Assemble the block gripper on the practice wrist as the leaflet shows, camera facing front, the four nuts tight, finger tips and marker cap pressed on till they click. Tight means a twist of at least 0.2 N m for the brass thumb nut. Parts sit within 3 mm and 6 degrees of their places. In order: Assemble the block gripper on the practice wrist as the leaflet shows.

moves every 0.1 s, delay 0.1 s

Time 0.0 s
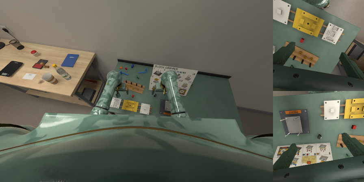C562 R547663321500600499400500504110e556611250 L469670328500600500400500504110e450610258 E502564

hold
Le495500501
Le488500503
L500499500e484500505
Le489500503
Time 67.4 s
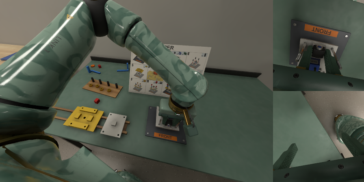C545 R610566247500600500448500415110e628535180 L535595293500600500402500521030e475506318 E529546

L499462499
L493467507500504500500
L481474520500512501500
L469483531499517501505
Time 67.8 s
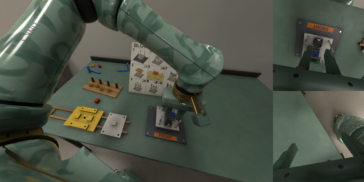C545 R610566247500600500448500415110e628535181 L533580295500600501403500525030e466500318 E529546

L465490535499518500500
L463495536500519500500
L463498536501519501500
L464500537501519501500
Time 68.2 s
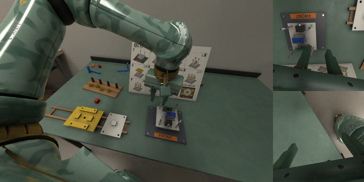C545 R610566247500600500448500415110e629535180 L521576308501600499412501547035e451503323 E529546

L464501537500519501500
L464503537500519501500
L463505536500519501500
L464506536501519501500
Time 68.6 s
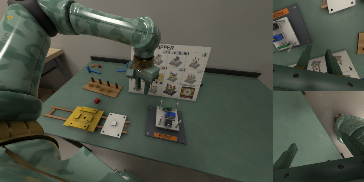C545 R610566247500600500448500415110e629535180 L504577325500600499431501572035e429514326 E529546

L464508537501519501500
L464510537501519501500
L465512536501519501500
L465514534500519501500
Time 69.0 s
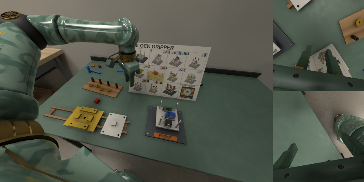C545 R610566247500600500448500415110e629535180 L489580341500600499454501589035e417523325 E529546

L465517534500519500500
L467521533501519500500
L468525532501519501500
L474526527501519501500
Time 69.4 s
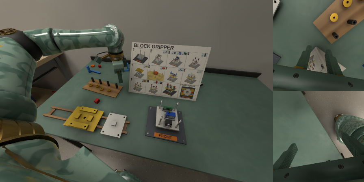C545 R610566247500600500448500415110e629535180 L474588355500600499481501598035e409531323 E529546

L481525520501519500500
L489517511501514500500
L495508504501507500500
hold
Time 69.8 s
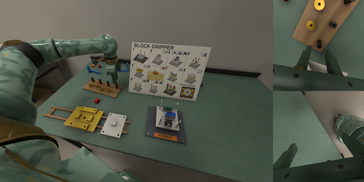C545 R610566247500600500448500415110e629535180 L467597363499600499504501600035e407536322 E529546

hold
hold
L500514500
L501526500
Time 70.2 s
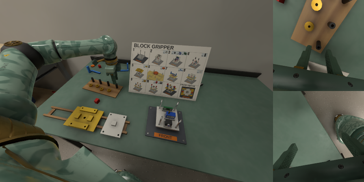C545 R610566247500600500448500415110e629535180 L467597363500600500505500600035e407537323 E529546

L500524500
L500513500
L500505499
hold
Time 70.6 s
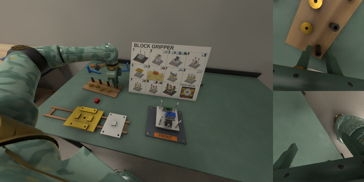C545 R610566247500600500448500415110e629535180 L467606363499600500505500600035e408540323 E529546

hold
L500499500500500500465
hold
hold
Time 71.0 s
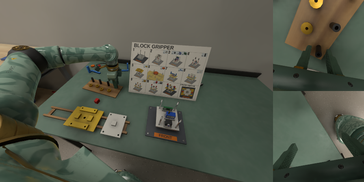C545 R610566247500600500448500415110e629535180 L467606363499600500505500600017e408540323 E529546

hold
L500497499
L500487499
L501475499
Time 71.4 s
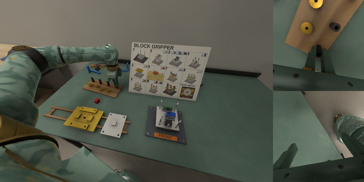C545 R610566247500600500448500415110e629535180 L467605363499600500505500600013e408539323 E529546

L508464493
L518458486500502500500
L528461478499503500500
L535468473499503501500
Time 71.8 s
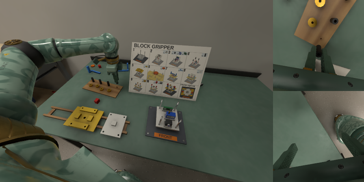C545 R610566247500600500448500415110e629535180 L473590359500600500506500600013e410533324 E529546

L540475470500503500500e523480508
L541481469500503500500
L542484468499503500500
L543487467
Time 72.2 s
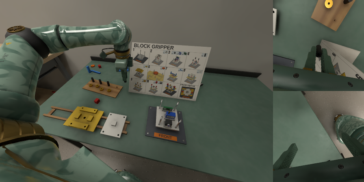C545 R610566247500600500448500415110e629535180 L489580346499600500511500599013e422525327 E529546

L543490467500502499500
L543492467500503499500
L543494467499503499500
L544495466499503500500
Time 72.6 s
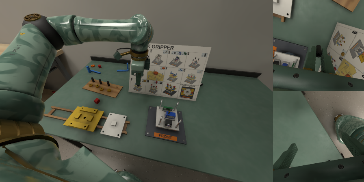C545 R610566247500600500448500415110e629535180 L506576334499600500513500599013e434520329 E529546

L544496467500503500500
L542497468500503499500
L535498473500503499500
L527499479500502499500
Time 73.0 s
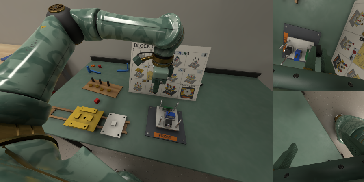C545 R610566247500600500448500415110e628535180 L526575319498600500518500598013e457515328 E529546

L514499489500501499500
hold
hold
hold
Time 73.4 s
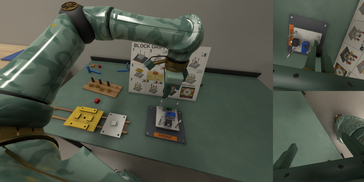C545 R610566247500600500448500415110e628535180 L531575315499600500520500598013e460515327 E529546

L498506500
L497511501
L497510501
L498505500
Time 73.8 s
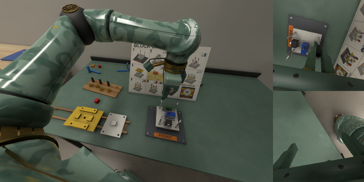C545 R610566247500600500448500415110e628535180 L531578315499600500520500598013e460517328 E529546

L499503499
L500505500
L500508501497500500500
L500510502495500500500
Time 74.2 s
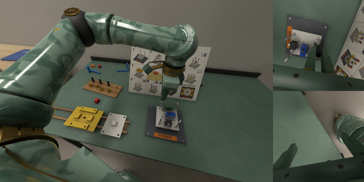C545 R610566247500600500448500415110e629535180 L531579315499600500520500598013e460518328 E529546

L500511502
L500513501
L500518500503500500500
L499523499505500499500
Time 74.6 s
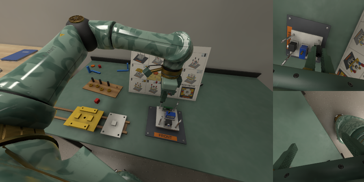C545 R610566247500600500448500415110e629535181 L531585315499600495520505598013e460523330 E529546

L499526499
L499525499501500500500
L500517500
L500507500
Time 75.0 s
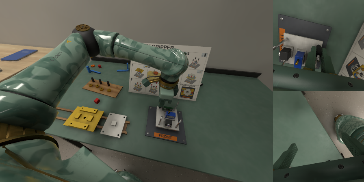C545 R610566247500600500448500415110e628535180 L530596315499600499520501598013e461529331 E529546

hold
hold
L500500499500500500510
L500500499500500500507
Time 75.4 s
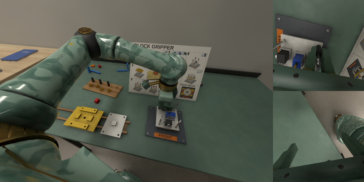C545 R610566247500600500448500415110e628535180 L531597315499600500520500598013e461529331 E529546

hold
hold
L499490500
L499472500
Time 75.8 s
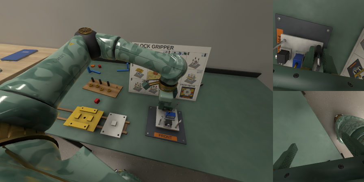C545 R610566247500600500448500415110e629535180 L531597315499600500520501598020e461528331 E529546

L500459500
L500456499
L490467505
L472485516500501500500
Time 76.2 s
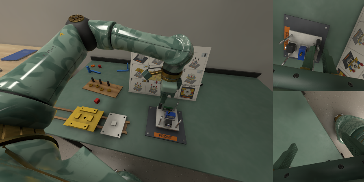C545 R610566247500600500448500415110e628535180 L530580315500600500520500598020e458518329 E529546

L458500524500501500515
L454505526500501501500
L455505525500501501500
L456505525
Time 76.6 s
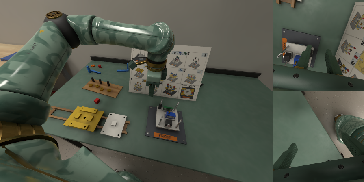C545 R610566247500600500448500415110e629535180 L514580325500600500521500598035e439521330 E529546

L455505526500501501500
L454506527500502501500
L455506526
L455506525
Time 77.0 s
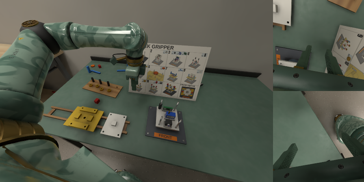C545 R610566247500600500448500415110e629535180 L497582335500600499523501597035e425525328 E529546

L455506526500501500500
L455506526
L455506526
L456506525501501501500
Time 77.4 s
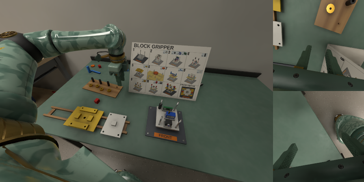C545 R610566247500600500448500415110e629535180 L475585347500600499524501597035e406532321 E529546

L456507526
L456507526500501501500
L456508526
L455508526501501500500
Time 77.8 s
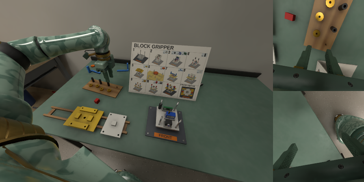C545 R610566247500600500448500415110e629535180 L456588359500600499526501597035e397536316 E529546

L455508525501501500500
L456508525
L457510525501501501500
L457512526
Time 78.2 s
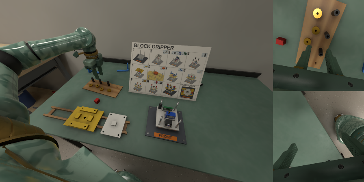C545 R610566247500600500448500415110e629535180 L437592370500600499527501596035e393538312 E529546

L461511523501501500500
L469510518e500500500
L481507511
L492503505
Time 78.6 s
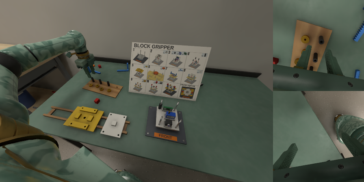C545 R610566247500600500448500415110e629535180 L422596378500600499528501596035e393539312 E529546

L498501501500500501500
hold
hold
L501514500
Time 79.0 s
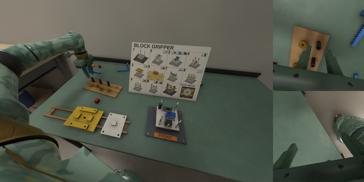C545 R610566247500600500448500415110e629535180 L421597379499600499528501596035e393539313 E529546

L501526500
L501523500
L501512500
L500504500
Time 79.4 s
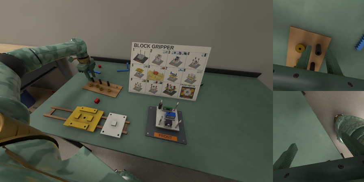C545 R610566246500600500448500415110e629535180 L422605379499600499528501596035e394541313 E529546

hold
hold
L500500499500500500465
hold
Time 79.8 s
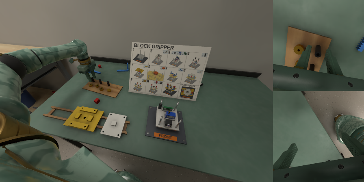C545 R610566247500600500448500415110e629535180 L422606379499600499528501596033e394541313 E529546

hold
hold
L500497500
L500487500
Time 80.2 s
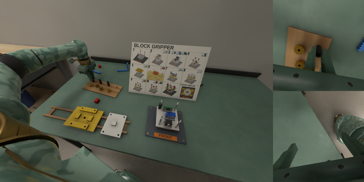C545 R610566247500600500448500415110e629535180 L421606379499600499528501596013e394541313 E529546

L502475498
L511466491
L521464482
L529468475500499500500
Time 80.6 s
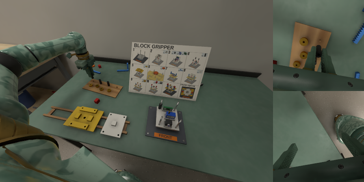C545 R610566247500600500448500415110e629535180 L426593376499600500528500596013e392539311 E529546

L535474470
L538480468
L540483468499499500500
L541486467e504491504
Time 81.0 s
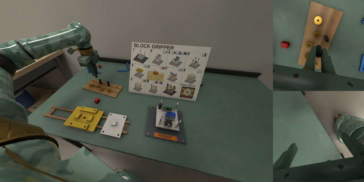C545 R610566247500600500448500415110e629535180 L442584363499600501527500596013e392536311 E529546

L541489466499499499500
L541490466
L540491466
L541492466499499500500
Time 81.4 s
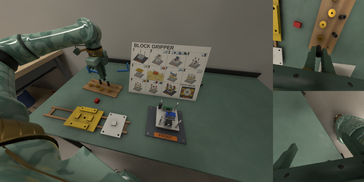C545 R610566247500600500448500415110e629535180 L457580351499600501526500597013e394534313 E529546

L542493465
L542494465499499500500
L542495465
L541496466499499499500e531483515
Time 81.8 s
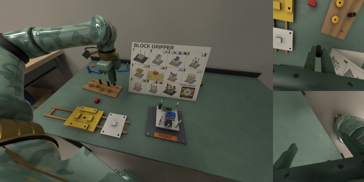C545 R610566247500600500448500415110e629535180 L476577335499600500524500597013e406528321 E529546

L542496465
L542496465
L542497465499499499500
L542497465
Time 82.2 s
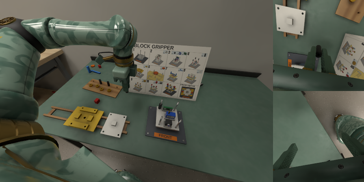C545 R610566247500600500448500415110e629535180 L494575320499600500523500597013e422521327 E529546

L542498465
L542498465500499500500
L542498465
L542499465499499499500
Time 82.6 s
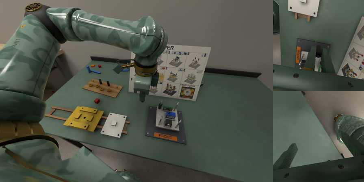C545 R610566247500600500448500415110e628535180 L511575306498600501522500598013e443514328 E529546

L541499466
L534500472499499499500
L526500478500499499500
L514500487
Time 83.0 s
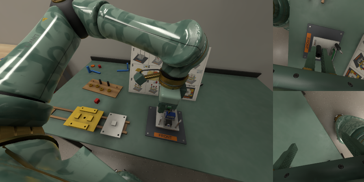C545 R610566247500600500448500415110e628535180 L526575294499600500520500598013e461511325 E529546

hold
hold
hold
L498505500
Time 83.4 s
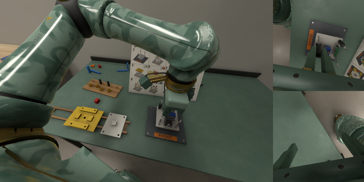C545 R610566247500600500448500415110e629535180 L527575293499600500520500598013e463511325 E529546

L497510500
L497510501
L499506500
L500504499
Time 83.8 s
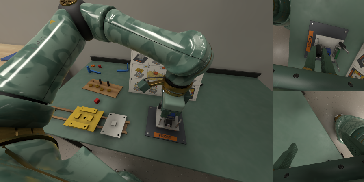C545 R610566247500600500448500415110e629535180 L526578293499600500520500598013e462513326 E529546

L500505499499500500500
L499508501497500501500
L499510502496500501500
L500511502497500500500
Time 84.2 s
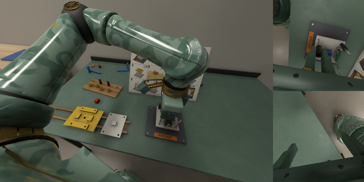C545 R610566247500600500448500415110e628535180 L526582294498600496520504598013e462516327 E529546

L500513501
L500517500503500499500
L500523499505500499500
L500526499
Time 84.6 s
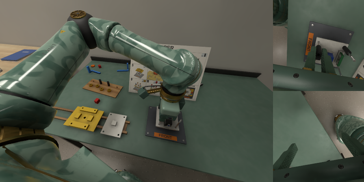C545 R610566247500600500448500415110e629535180 L526589294499600499520501598013e464520328 E529546

L499526499
L499517499
L499507499
L500501500
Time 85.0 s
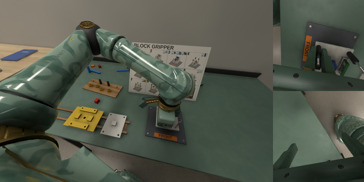C545 R610566247500600500448500415110e628535180 L526597293499600499520501598013e465525329 E529546

L500500500
hold
hold
L500500500500500500510
L500500500500500500506
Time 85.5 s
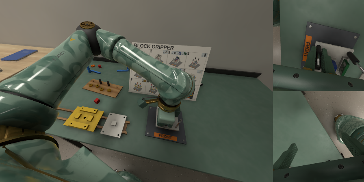C545 R610566247500600500448500415110e629535180 L526597293499600499520501598024e465525329 E529546

hold
hold
L499490499
L499472499
